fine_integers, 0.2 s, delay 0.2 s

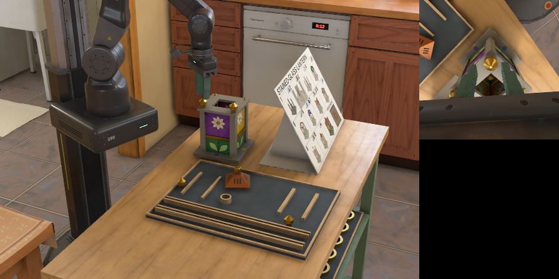R 346 170 222, 0 0 -100, -96 27 0, 37. Base. Camera 1669 -990 958, -66 59 -46, 67 74 -1
34635,17018,22215,-19024,24987,-52,3698,0,0,0

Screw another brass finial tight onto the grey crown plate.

37688,12036,22474,-25273,18635,-34,3998,-11,16,0
